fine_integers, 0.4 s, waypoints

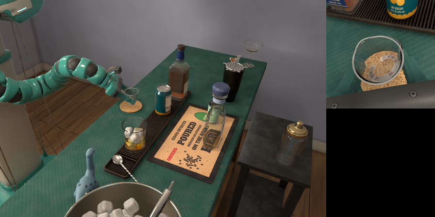R 658 121 50, 69 38 -61, 48 -88 0, 56. Camera 1197 -766 722, -33 75 -58, 90 43 4
65803,12110,5017,-25610,-6582,-12554,5637

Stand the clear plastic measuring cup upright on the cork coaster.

65730,12192,4425,-25667,-6428,-12462,5185
